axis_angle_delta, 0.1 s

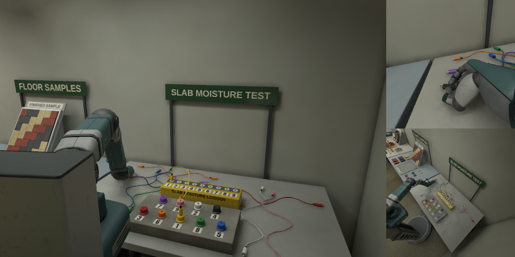R 796 192 3, 45 65 -61, 82 -57 0, 2, tips 18 33 107, 19 57 109, 7 44 65. Base. Camera -420 -315 597, 96 9 -25, 9 -100 0

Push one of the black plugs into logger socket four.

position: -0.2 0.0 2.9; rotation: 0.32 -0.81 0.49 0.2; gripper: 0.0; thumb: 0.3 2.7 -1.8; index: 0.5 -2.5 -2.0; middle: 0.0 0.0 -0.2
base: 0.0 0.0 0.0
